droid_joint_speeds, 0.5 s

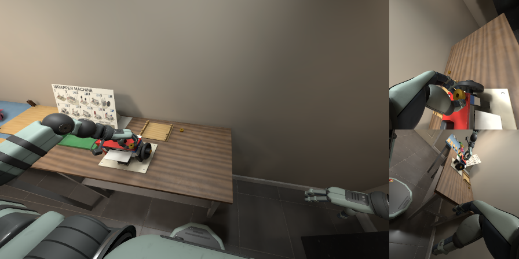R joints 117 105 82 116 84 -30 -136, 299 -392 189, 0 0 -100, 42 91 0, 79, tips 13 -7 104, 20 85 106, 5 85 105, -9 34 55. L joints 154 89 28 107 57 -18 -111, 424 378 165, 1 -1 -100, -71 70 -1, 19, tips 13 -23 104, 20 -54 106, 5 -55 105, -8 -36 47. Torso joints 814. Base. Camera 129 14 684, 65 12 -75, 18 -98 0

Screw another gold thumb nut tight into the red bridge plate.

[0.00, 0.00, 0.00, 0.00, 0.00, 0.00, 0.00, 0.02, 0.000, 0.000, 0.000, 0.000, 0.000, 0.000, 0.000, 0.000, 0.000, 0.000, 0.000, 0.000, -0.01, 0.00, -0.01, 0.00, -0.02, 0.00, -0.02, 0.94, 0.000, 0.000, 0.000, 0.000, 0.000, 0.000, 0.000, 0.000, 0.000, 0.000, 0.000, 0.000, 0.000, 0.000, 0.000, 0.000]
